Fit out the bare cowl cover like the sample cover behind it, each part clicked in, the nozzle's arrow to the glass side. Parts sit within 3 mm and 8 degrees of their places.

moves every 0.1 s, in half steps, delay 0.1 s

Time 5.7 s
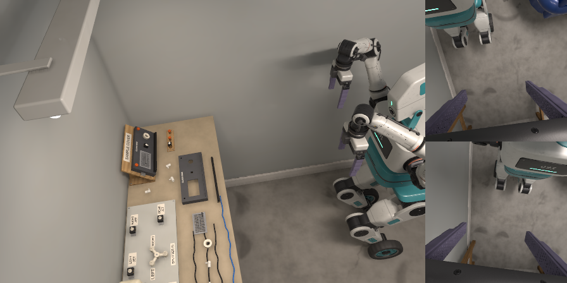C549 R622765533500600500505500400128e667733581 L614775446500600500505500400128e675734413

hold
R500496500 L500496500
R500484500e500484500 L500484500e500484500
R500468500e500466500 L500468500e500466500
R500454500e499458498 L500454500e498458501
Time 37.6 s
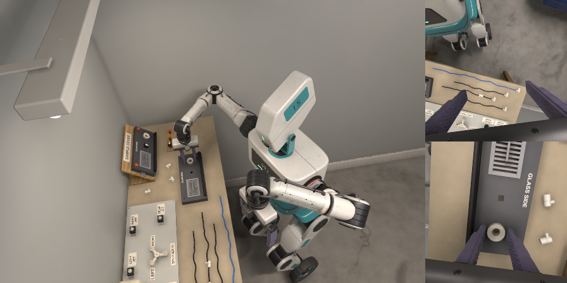C549 R437839510499600500401499487046e477779573 L515750366500600500551500414128e582716359

R497458507
R483456532
R467466561500500500487
R456482579
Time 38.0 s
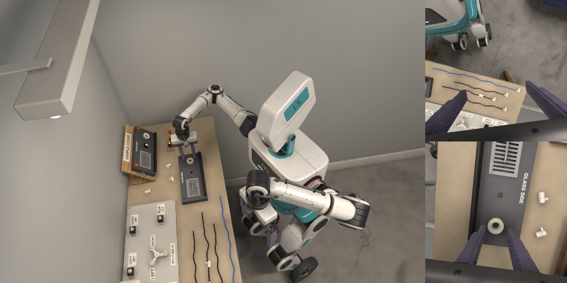C549 R434831515499600500401499487046e479780575 L515750366500600500551500414128e582716359

R450496588
R450502591
R451502592
R450502591
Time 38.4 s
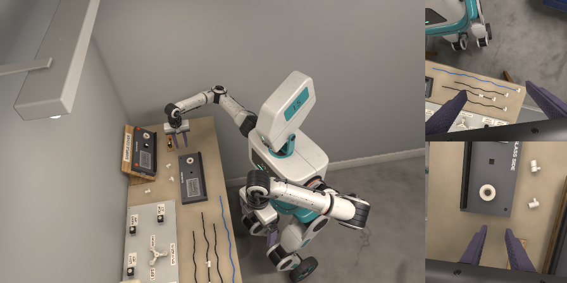C549 R425829531500600499401500487033e482783576 L515750366500600500551500414128e582717359

R450502591
R450500591
R450502591503500500500
R450504588
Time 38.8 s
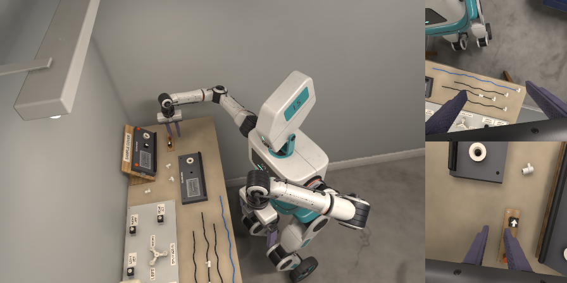C549 R414829551500600499401500487033e482782577 L515750366500600500551500414128e582717359

R454510580
R466518559
R477524536
R487516517
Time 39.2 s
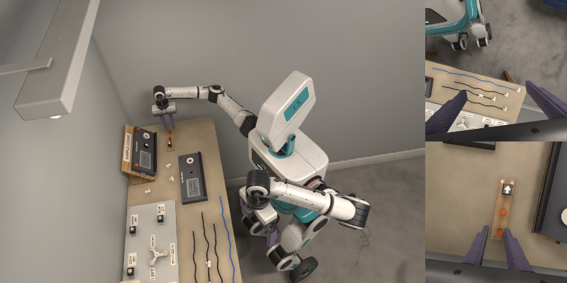C549 R404832569500600499401500488033e478778574 L515750366500600500551500414128e582717359

R496506505
hold
hold
R494512499
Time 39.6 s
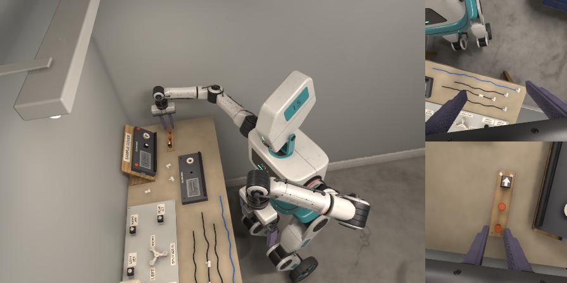C549 R403833570500600500401500487033e477778574 L515750366500600500551500414128e582716359

R493524500
R494526502
R496522501
R497516500
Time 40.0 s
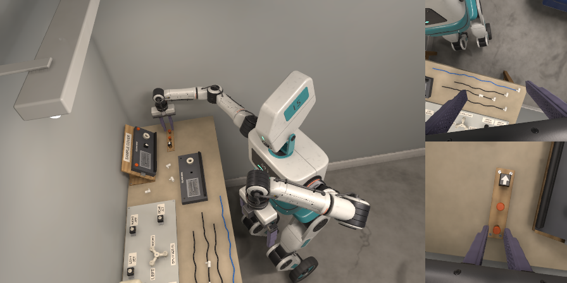C549 R402837570500600500401500487033e477778573 L515750366500600500551500414128e582716359

R500510500
R500504500
hold
hold
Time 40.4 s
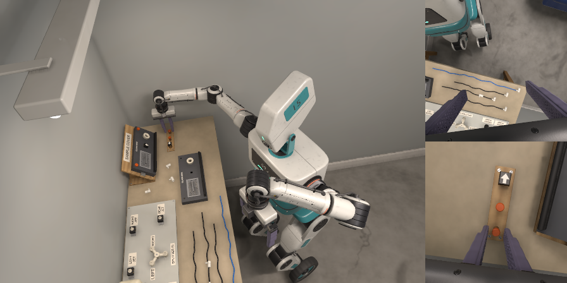C549 R402840570500600500401500487033e477779573 L515750366500600500551500414128e582716359

R500500500500500500467
hold
hold
hold
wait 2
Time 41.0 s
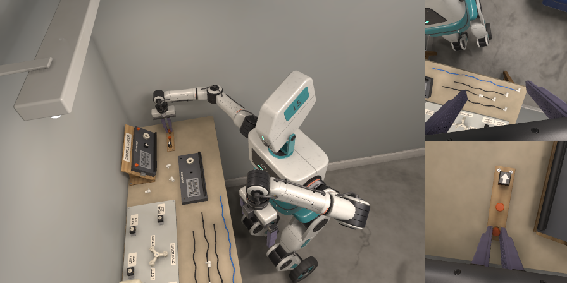C549 R402840570500600500401500487016e477779573 L515750366500600500551500414128e582716359

R500496500
R500478500
R500458497
R505440484
R514434465
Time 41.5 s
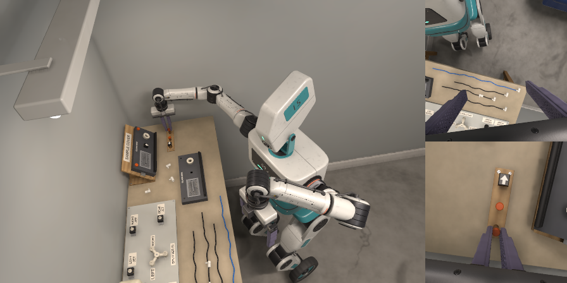C549 R402835570500600500401500487016e477778573 L515750366500600500551500414128e582716359

R524452441
R531480421
R534494411
R538500409
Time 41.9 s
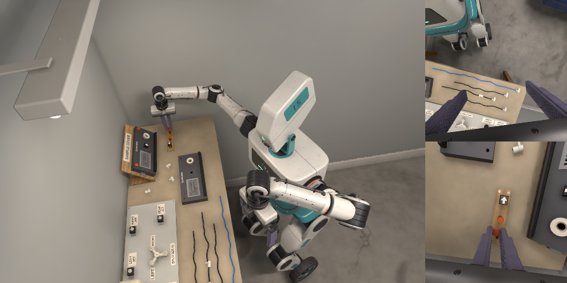C549 R407825558499600501401499487016e478778574 L515750366500600500551500414128e582716359

R538502409
R536502407
R536502407
R536504410
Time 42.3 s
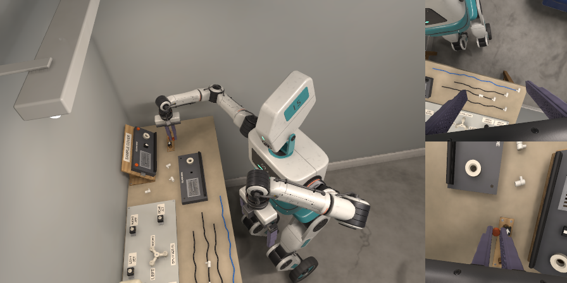C549 R415825538499600501401499487016e478778574 L515750366500600500551500414128e582716359

R532516415
R528528426
R519536454
R509536479
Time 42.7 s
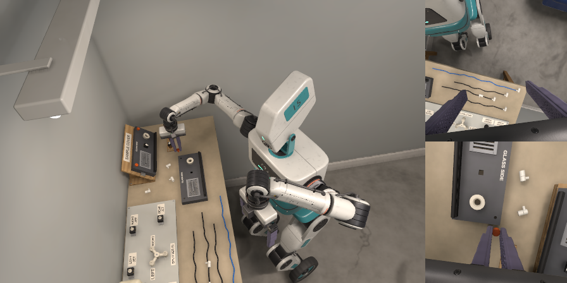C549 R422828519499600501401500488016e474776571 L515750366500600500551500414128e582716359

R503522493
hold
hold
hold
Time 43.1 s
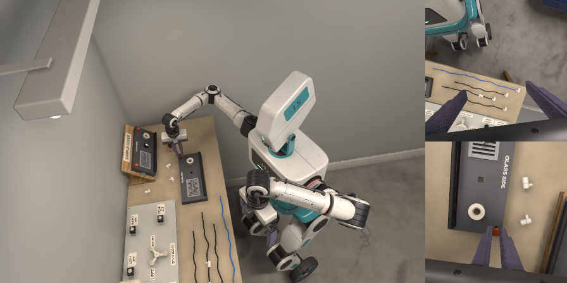C549 R423833517500600500401500487016e474777571 L515750366500600500551500414128e582716359

hold
R500506500
R500512500
R500516500
R500516500
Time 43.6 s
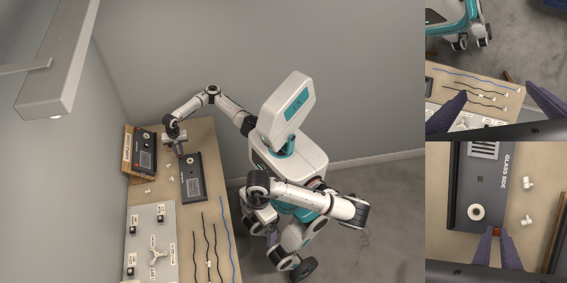C549 R423835516500600500401500487016e474777571 L515750366500600500551500414128e582716359

R500518500
R498520501
R498522501
R500522500
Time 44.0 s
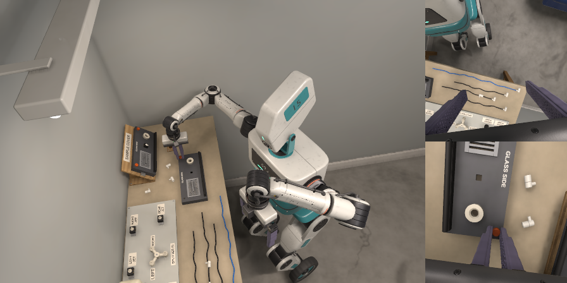C549 R423839517500600500401500487016e474777572 L515750366500600500551500414128e582716359

R500528500
R501536502
R501536502
hold
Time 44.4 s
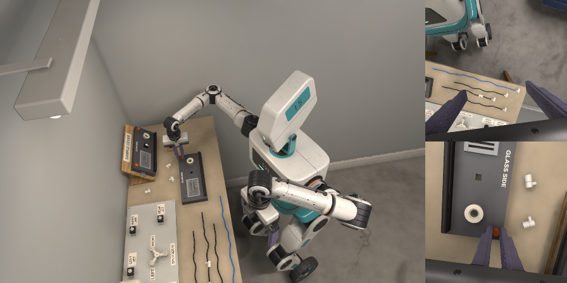C549 R423839517499600500401499488016e474777572 L516750366500600500551500414128e582716359

hold
hold
R501518502
R500504500500500497512
R500500500
